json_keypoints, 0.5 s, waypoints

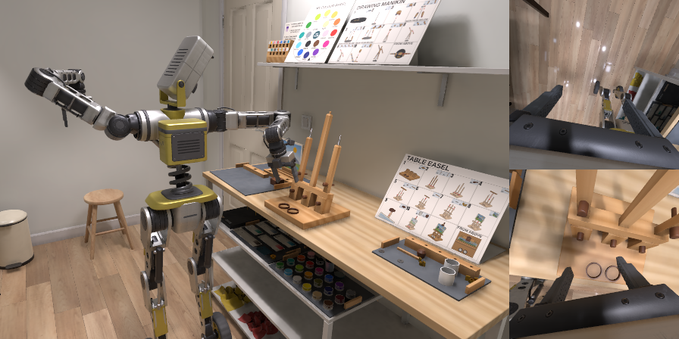R -278 -376 147, -7 -34 -94, -90 -39 21, 79. L 382 315 329, 0 0 -100, 0 -100 0, 110. Base. Camera -1375 502 612, 80 -52 -29, -54 -84 3
{"right": {"points": [-268.9, -334.9, 260.0, -233.2, -356.5, 137.0, -322.2, -394.9, 157.9]}, "left": {"points": [381.5, 314.6, 449.3, 381.7, 249.6, 329.3, 381.6, 379.6, 329.4]}, "base": [0.0, 0.0, 0.000]}

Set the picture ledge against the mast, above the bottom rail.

{"right": {"points": [-162.3, -398.6, 226.4, -97.4, -360.2, 118.2, -161.1, -448.2, 104.2]}, "left": {"points": [381.6, 314.6, 449.3, 381.8, 249.6, 329.3, 381.7, 379.6, 329.3]}}
